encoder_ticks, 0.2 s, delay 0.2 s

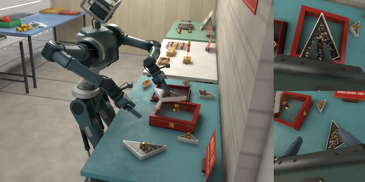R joints 35 113 -63 117 -40 21 -56, 389 -438 207, 63 33 -70, 47 -88 1, 110. L joints 79 7 -91 96 -138 84 86, 504 -67 175, 60 -7 -80, -10 -99 2, 15. Torso joints 456. Base. Camera 675 -1728 903, -20 89 -41, 97 23 3
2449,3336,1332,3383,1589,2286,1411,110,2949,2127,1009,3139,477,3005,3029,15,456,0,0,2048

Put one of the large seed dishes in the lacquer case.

2454,3335,1326,3382,1593,2288,1405,110,2949,2125,1010,3139,476,3008,3031,1,456,17,31,2047
